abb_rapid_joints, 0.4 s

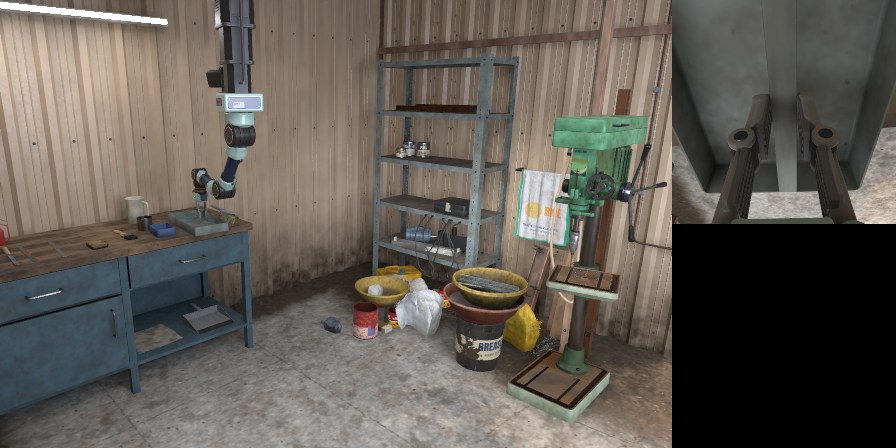R joints -10 29 74 0 -104 -1, 500 91 198, -1 -1 -100, 20 -98 0, 20. Torso joints 342. Base. Camera -2262 673 874, 86 -45 -26, -46 -89 0
MoveAbsJ [-10.5,29.5,74.3,-0.3,-104.3,-1.0], vmax, fine, tool0;
g_MoveTo 19.5;
Set_torso [342.3];
Set_base [0.0,0.0,0.0];

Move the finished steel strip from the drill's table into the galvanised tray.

MoveAbsJ [-11.2,29.3,64.9,-0.1,-94.0,-0.2], vmax, fine, tool0;
g_MoveTo 0.5;
Set_base [-0.1,-0.1,0.0];
